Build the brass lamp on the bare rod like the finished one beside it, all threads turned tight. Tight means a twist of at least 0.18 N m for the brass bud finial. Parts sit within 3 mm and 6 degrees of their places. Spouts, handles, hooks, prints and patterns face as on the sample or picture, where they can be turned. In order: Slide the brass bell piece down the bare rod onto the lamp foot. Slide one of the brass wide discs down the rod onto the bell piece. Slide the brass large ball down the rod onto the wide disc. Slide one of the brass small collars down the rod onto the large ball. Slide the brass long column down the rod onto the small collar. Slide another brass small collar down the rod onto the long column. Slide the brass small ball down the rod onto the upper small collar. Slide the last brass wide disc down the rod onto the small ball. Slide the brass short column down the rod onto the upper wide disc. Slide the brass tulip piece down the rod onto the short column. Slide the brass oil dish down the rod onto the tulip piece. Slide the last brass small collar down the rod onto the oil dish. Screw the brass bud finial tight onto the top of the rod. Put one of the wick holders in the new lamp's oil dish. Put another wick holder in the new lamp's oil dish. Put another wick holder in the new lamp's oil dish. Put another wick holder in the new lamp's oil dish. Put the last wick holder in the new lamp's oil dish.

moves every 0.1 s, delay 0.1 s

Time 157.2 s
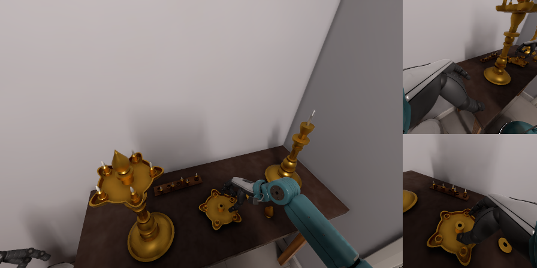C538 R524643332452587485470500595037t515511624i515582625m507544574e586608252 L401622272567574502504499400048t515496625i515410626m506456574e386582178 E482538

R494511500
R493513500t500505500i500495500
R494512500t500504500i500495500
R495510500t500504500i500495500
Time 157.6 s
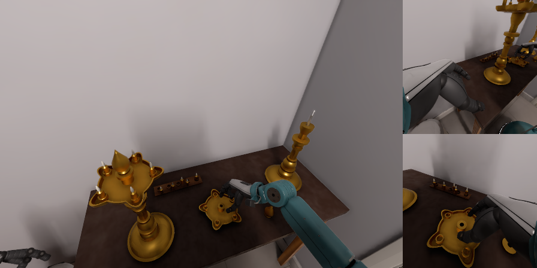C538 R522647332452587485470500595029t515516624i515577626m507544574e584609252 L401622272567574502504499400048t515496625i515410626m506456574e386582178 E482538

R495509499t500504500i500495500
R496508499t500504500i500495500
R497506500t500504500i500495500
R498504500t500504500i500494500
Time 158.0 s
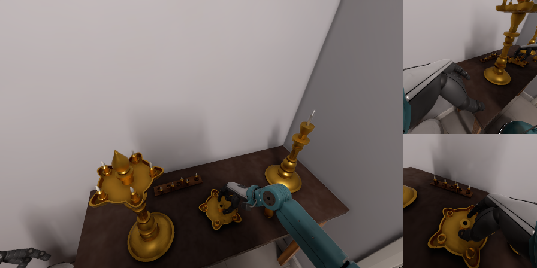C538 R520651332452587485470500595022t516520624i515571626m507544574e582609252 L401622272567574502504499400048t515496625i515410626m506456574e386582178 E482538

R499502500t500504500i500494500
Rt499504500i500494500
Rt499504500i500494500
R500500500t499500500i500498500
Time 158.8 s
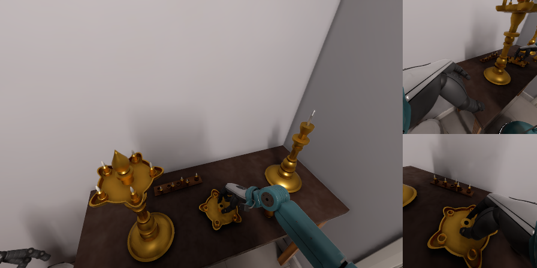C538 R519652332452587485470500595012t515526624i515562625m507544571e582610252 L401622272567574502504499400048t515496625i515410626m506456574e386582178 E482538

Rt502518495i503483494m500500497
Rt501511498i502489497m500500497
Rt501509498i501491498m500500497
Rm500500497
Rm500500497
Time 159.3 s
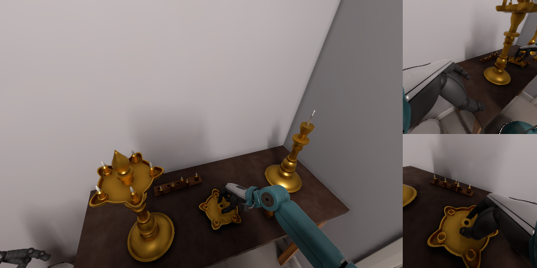C538 R519652332452587485470500595013t515525624i515563626m507544568e582610252 L401622272567574502504499400048t515496625i515410626m506456574e386582178 E482538

Rm500500497
hold
Rm500501498
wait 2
R500498500
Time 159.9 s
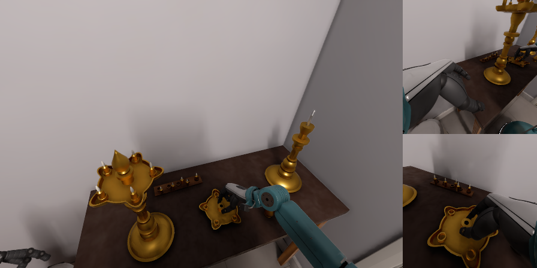C538 R519652332452587485470500595013t515525624i515563626m507545563e582610252 L401622272567574502504499400048t515496625i515410626m506456574e386582178 E482538

R500494500
R502487501
R504479502500499500500t501512497i502488496
R507467504t501514496i502486495e507496506
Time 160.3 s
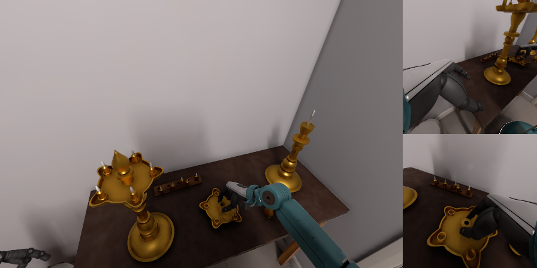C538 R520647332452587485470500595013t515526624i515563626m507545563e583609252 L401622272567574502504499400048t515496625i515410626m506456574e386582178 E482538

R510459505500499500500t502516496i503484495
R513452507500499500500t502518495i503483494
R515448508500498500500t502520494i503481493
R517447509t502521494i503480493
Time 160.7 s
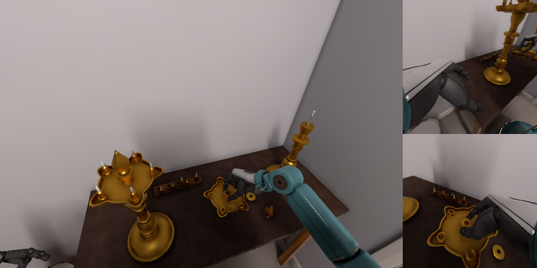C538 R525628335453587484468500595012t515526624i515562625m507545563e588606258 L401622272567574502504499400048t515496625i515410626m506456574e386582178 E482538

R518447510
R518448511
R520449511
R521450512500501500500
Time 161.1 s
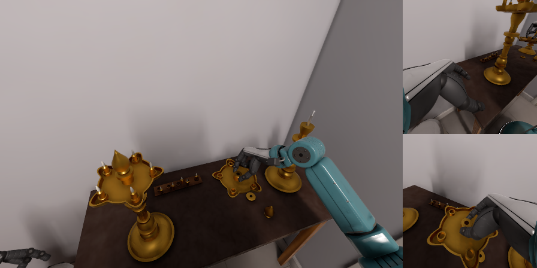C538 R533606339453587484467500595012t515526624i515562626m507545563e595598268 L401622272567574502504499400048t515496625i515410626m506456574e386582178 E482538

R523450513e509481525
R524450513500502500500
R525452514
R526453514500502500500
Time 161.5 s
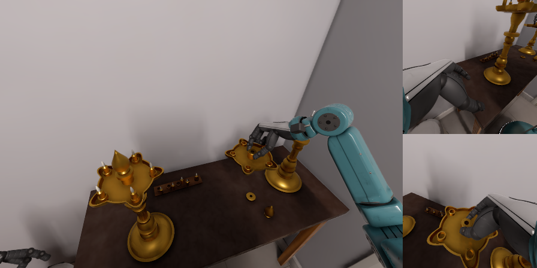C538 R543585345453587485470500595012t515526624i515562626m507545563e599589279 L401622272567574502504499400048t515496625i515410626m506456574e386582178 E482538

R528454515
R531455515500502500500
R533457516500503500500
R535460517500504500500
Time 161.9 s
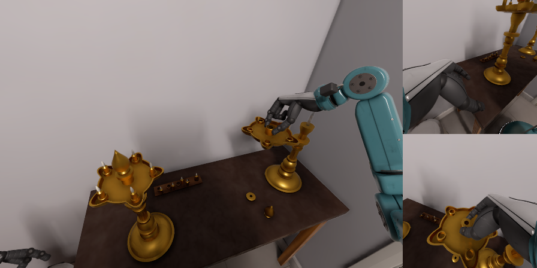C538 R556566351452587486473500596012t515526624i515562626m507545563e604576287 L401622272567574502504499400048t515496625i515410626m506456574e386582178 E482538

R538464518500505500500
R541469519500506500500
R544476520500506500500
R547486521501507500500
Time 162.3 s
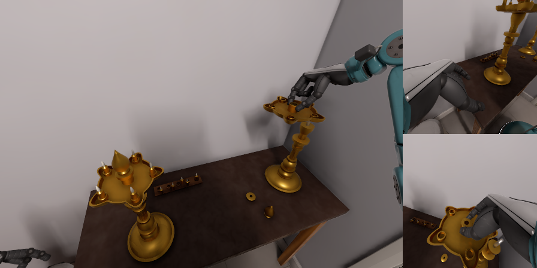C538 R573553359451587490480501598012t515526624i515562626m507545563e608564291 L401622272567574502504499400048t515496625i515410626m506456574e386582178 E482538

R548497521501509500500
R543506519500509500500
R534512516500508499500
R523512512501506499500
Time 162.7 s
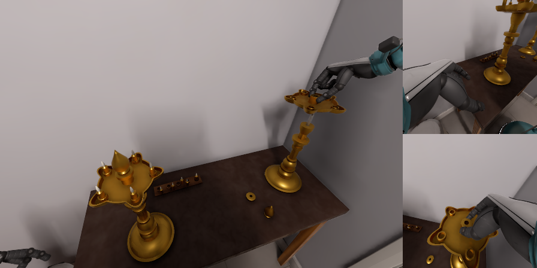C538 R591555367450586496492500600012t515526624i515562626m507545563e610559291 L401622272567574502504499400048t515496625i515410626m506456574e386582178 E482538

R514509507500504499500
R507504503
hold
hold
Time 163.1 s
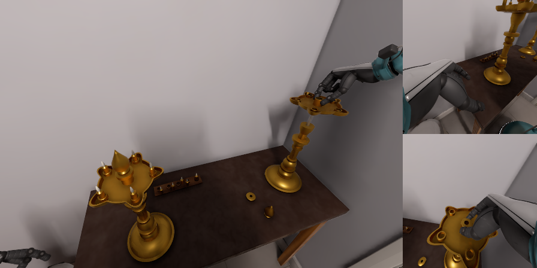C538 R595558369450587497495500600012t515526624i515562626m507545563e611559290 L401622272567574502504499400048t515496625i515410626m506456574e386582178 E482538

hold
hold
hold
R499499499
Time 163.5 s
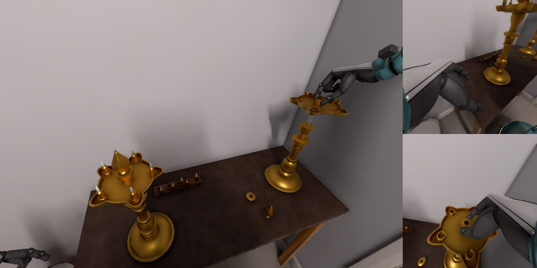C538 R595558369450587497495500600012t515526624i515562626m507545563e611559290 L401622272567574502504499400048t515496625i515410626m506456574e386582178 E482538

hold
hold
hold
R500501500500499500500
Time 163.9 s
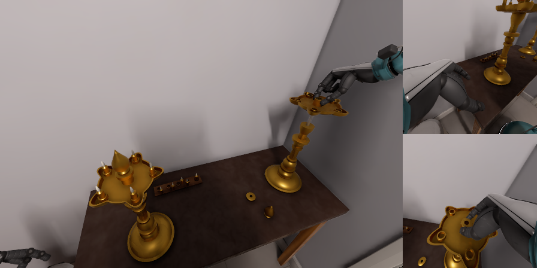C538 R595558369450587497495500600012t515526624i515562626m507545563e611559290 L401622272567574502504499400048t515496625i515410626m506456574e386582178 E482538

R500503500500498500500
R500504500500497501500
R500505501501497500500
R500505500500498500500
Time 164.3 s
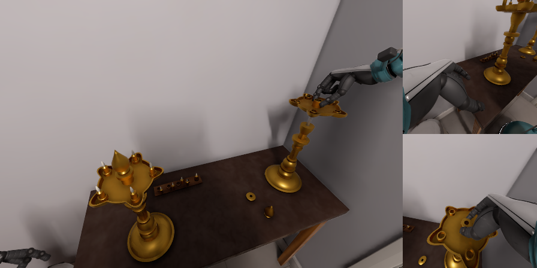C538 R595560369450587496492500600012t515526624i515562626m507545563e610560290 L401622272567574502504499400048t515496625i515410626m506456574e386582178 E482538

R500505500500499500500
R500505500
R500504500
hold
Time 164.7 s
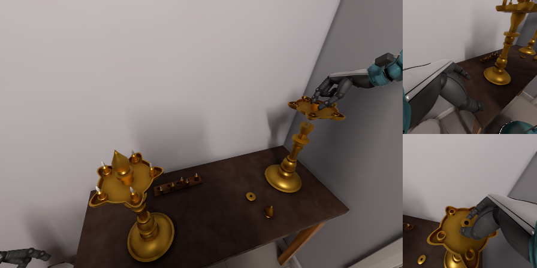C538 R595562370450587496491500600012t515526624i515562626m507545563e610561290 L401622272567574502504499400048t515496625i515410626m506456574e386582178 E482538

hold
R500503499
R500508499
R500513500
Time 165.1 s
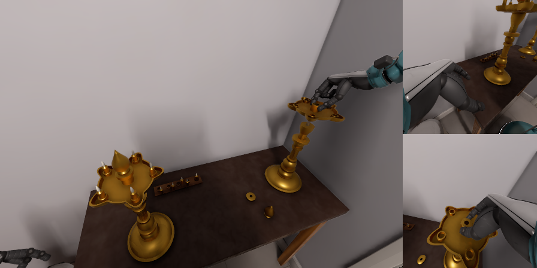C538 R595564369450587496491500600012t515526624i515562626m507545563e610562289 L401622272567574502504499400048t515496625i515410626m506456574e386582178 E482538

R500516500
R500521500
R500523499
R500518500
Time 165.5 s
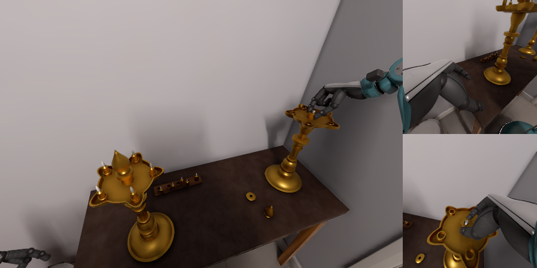C538 R595573369450587496491500600012t515526624i515562626m507545563e610567287 L401622272567574502504499400048t515496625i515410626m506456574e386582178 E482538

R500510500
hold
hold
R500500500
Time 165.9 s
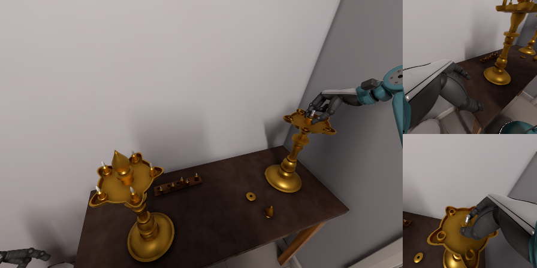C538 R595575370450587496491500600012t515526624i515562626m507545563e610568286 L401622272567574502504499400048t515496625i515410626m506456574e386582178 E482538

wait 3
Rt501511498i502490497
Rt499500500i500499500
R500499499t500499500i500501500
R501498500t500499500i500502500
R504496500t500499500i500502500
R508492500500501500500t500498500i500502500
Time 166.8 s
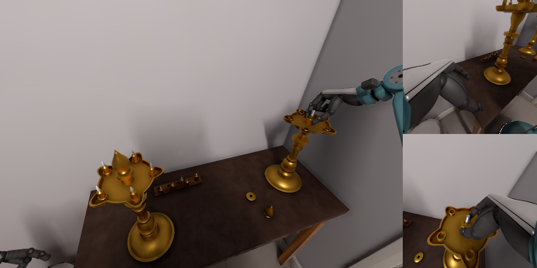C538 R595575370450587496491500600016t515524625i515565626m507545563e610568286 L401622272567574502504499400048t515496625i515410626m506456574e386582178 E482538

R509483499500504499500t500492500i500510500m500498503
R506474496500508497500t500488500i500515500m500499503
R500464489500512495500t500486500i500516500m499498507
R492459482500513494500t500492500m499499507
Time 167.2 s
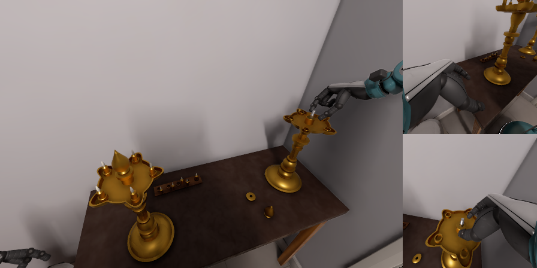C538 R598567368452588499499500600030t515515625i515577626m507544566e613564285 L401622272567574502504499400048t515496625i515410626m506456574e386582178 E482538

R478469474500510493500t500497500m499500506e506497494
R466484470499506492500m500501504
R459503470499500493500
R458517473499495494500
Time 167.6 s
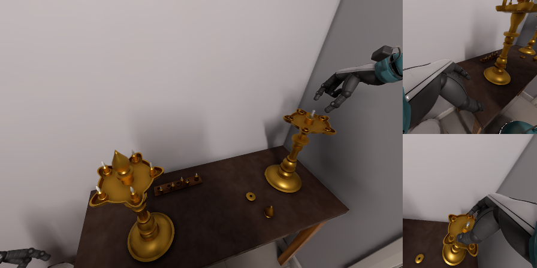C538 R588556358463593505512499599039t515510625i515584626m506543573e615565282 L401622272567574502504499400048t515496625i515410626m506456574e386582178 E482538

R459529477499493495500 L500500500
R462535481499491495500
R466539484499490495500
R469543487499490495500
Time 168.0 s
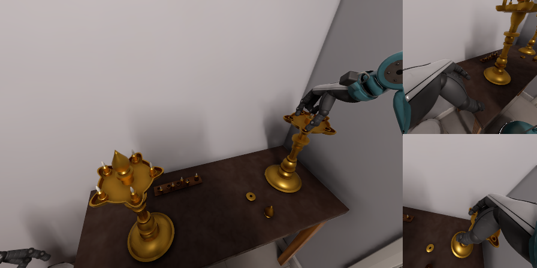C538 R572568348471596501502499600039t515510625i515584626m506544574e612575278 L401622272567574502504499400048t515496625i515410626m506456574e386582178 E482538

R472546490500491495500
R475548492500491495500
R479550493500491495500
R482551495501492495500
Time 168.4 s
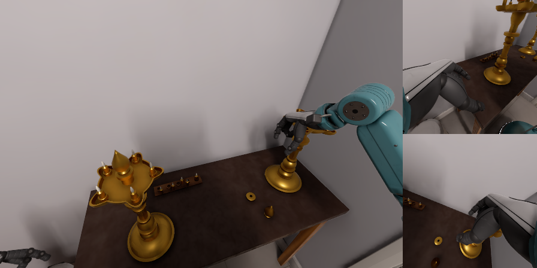C538 R560588344478598497488500599039t515510625i515584626m506544574e609584272 L401622272567574502504499400048t515496625i515410626m506456574e386582178 E482538

R485552497501493495500
R487553498501493495500
R490554499501494495500
R493554500502495495500
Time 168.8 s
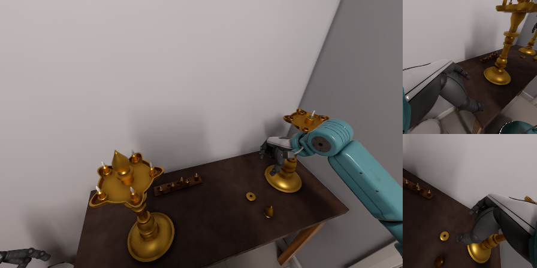C538 R555611343486599497477500597039t515510625i515584626m506544574e606591265 L401622272567574502504499400048t515496625i515410626m506456574e386582178 E482538

R495554501502496496500
R496553502501496496500
R498548502501497496500
R500542502502498496500
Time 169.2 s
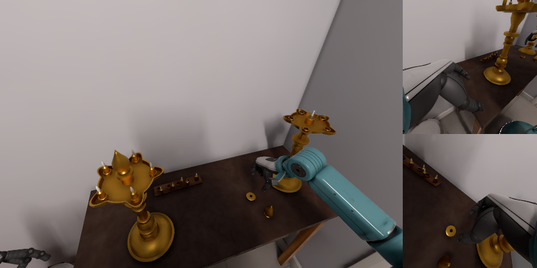C538 R553633344493600497471500596039t515510625i515584626m506544574e602597261 L401622272567574502504499400048t515496625i515410626m506456574e386582178 E482538

R500531501
R500521501501500498500
R500510501
hold
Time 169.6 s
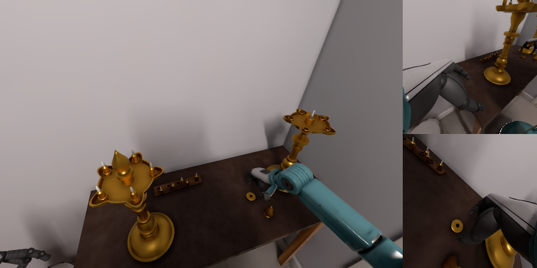C538 R553646344497600499470500595039t515510625i515584626m506544574e599599259 L401622272567574502504499400048t515496625i515410626m506456574e386582178 E482538

R500500500
hold
R500501500t500502500i500499500
R498508501t500507500i500493500
R496516502t500504500i500491500
R496518501t500503500i500496500
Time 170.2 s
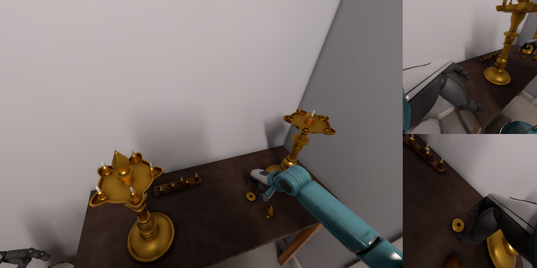C538 R552648345497600499470500595033t515513625i515580626m506544574e597600259 L401622272567574502504499400048t515496625i515410626m506456574e386582178 E482538

R498516501t500503500i500497500
R499513500
R499510500t500500499i500497499
R500507500t500504499i500494499m500500499
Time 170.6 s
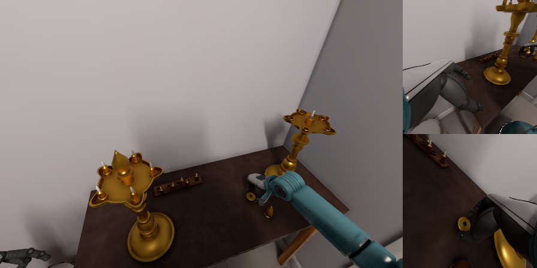C538 R551654345497600499470500595028t515516625i515576626m506544574e595601259 L401622272567574502504499400048t515496625i515410626m506456574e386582178 E482538

R500504501t500502500i500500499m500500501
R500502501i500502500m500500501
hold
hold
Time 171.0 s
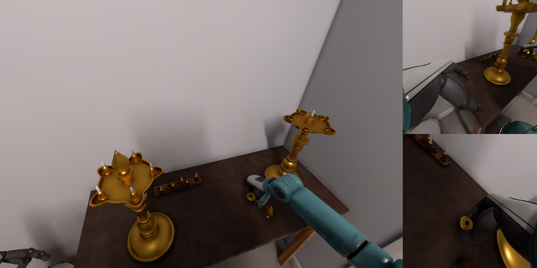C538 R551656345497600499470500595026t515518624i515575625m506544575e595602259 L401622272567574502504499400048t515496625i515410626m506456574e386582178 E482538

R501500500t500503500i500498500
Rt500505500i500496500
R500499500t500505500
Rt500505500i500496500
R500500500t500502500i500498500m500500499
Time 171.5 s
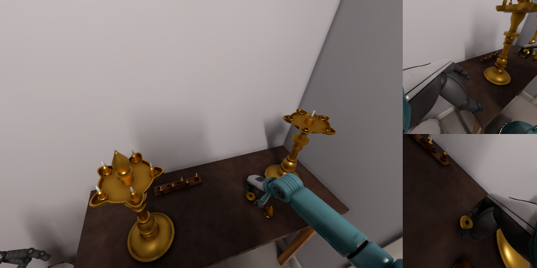C538 R551656345497600499470500595021t515522625i515572625m506544575e595602259 L401622272567574502504499400048t515496625i515410626m506456574e386582178 E482538

Rt500507499i500493499m500500498
Rt501512497i501487497m500500497
Rt501514497i502486497m500500497
Rt501515497i502485497m500500497
Rm500500497
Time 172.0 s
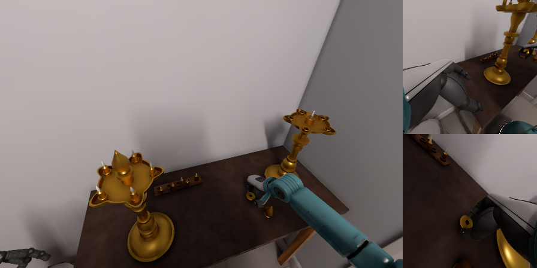C538 R552656345497600499470500595019t515523624i516571625m506544571e595602259 L401622272567574502504499400048t515496625i515410626m506456574e386582178 E482538

R500499500m500500497
R500497500m500500497
R500494500
R500488500m500500497
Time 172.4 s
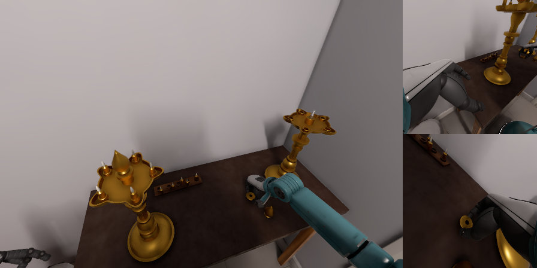C538 R552655345497600499470500595018t515523625i516571625m506544567e595601259 L401622272567574502504499400048t515496625i515410626m506456574e386582178 E482538

R500480500
R501470499m500500497
R501461499
R502453500500501500500
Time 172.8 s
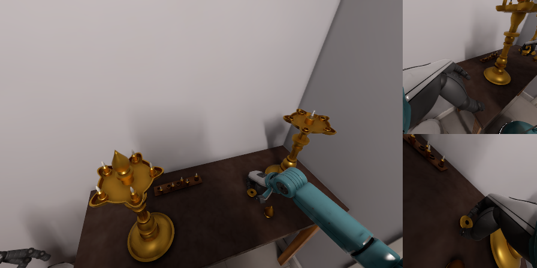C538 R552645345497600499470500595018t515523625i516571625m506544564e599599260 L401622272567574502504499400048t515496625i515410626m506456574e386582178 E482538

R502448501m500501499
R503447502e507489515
R504447502499501500500
R505447502
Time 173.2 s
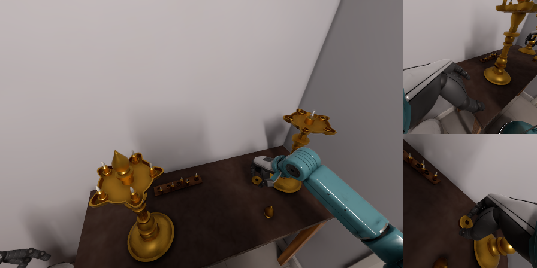C538 R553623345497600500471500596019t515523625i516571625m506545563e602594266 L401622272567574502504499400048t515496625i515410626m506456574e386582178 E482538

R507447503
R508448505
R509448506500501500500
R511448507
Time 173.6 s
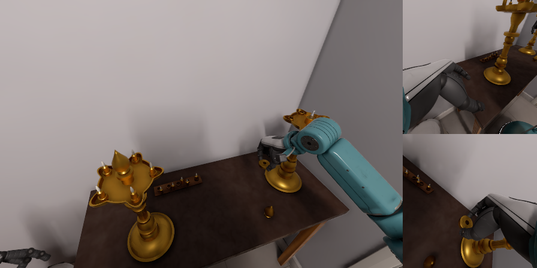C538 R556601347497600499472500596019t515523625i516571625m506545563e605586276 L401622272567574502504499400048t515496625i515410626m506456574e386582178 E482538

R513449508
R516450510
R518452511
R521454513e510465516
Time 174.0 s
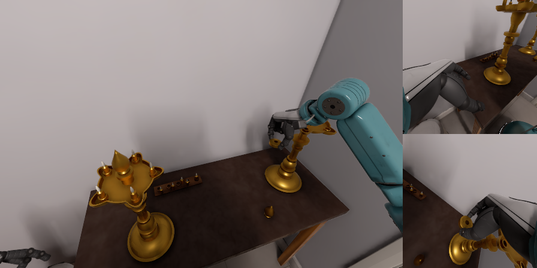C538 R562580350497600499473500596019t515523625i516571625m506545563e607575285 L401622272567574502504499400048t515496625i515410626m506456574e386582178 E482538

R525456515e511463513
R530460517
R534466520500501500500t502515496
R539477523500502500500
